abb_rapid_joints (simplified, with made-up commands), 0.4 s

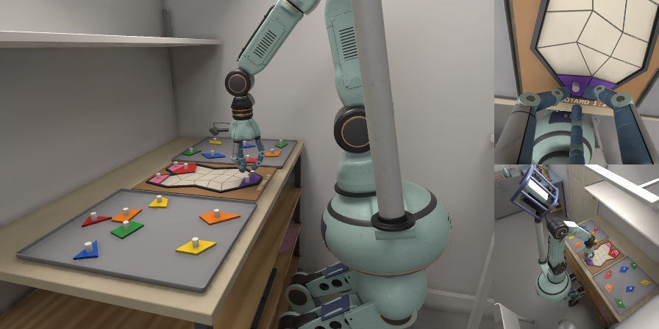R joints -2 -6 136 -5 40 116, 272 0 71, -3 -4 -100, -34 -94 5, 27, tips 0 -21 146, 19 11 146, -18 11 146. Torso joints 154. Base. Camera -13 917 404, 28 -90 -33, -96 -28 -4
MoveAbsJ [-2.3,-6.0,136.4,-4.5,39.9,115.7], v10, fine, tool0;
g_MoveTo 26.9;
Set_thumb [0.0,-21.3,146.1];
Set_index [18.9,10.8,146.3];
Set_middle [-18.3,10.9,146.2];
Set_torso [153.8];
Set_base [0.0,0.0,0.0];

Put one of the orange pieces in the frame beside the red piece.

MoveAbsJ [-5.2,-5.5,135.4,-5.3,40.6,118.3], v30, fine, tool0;
g_MoveTo 27.0;
Set_thumb [0.0,-21.6,146.1];
Set_index [19.1,10.9,146.2];
Set_middle [-18.4,11.1,146.2];
Set_base [0.1,-0.1,0.0];
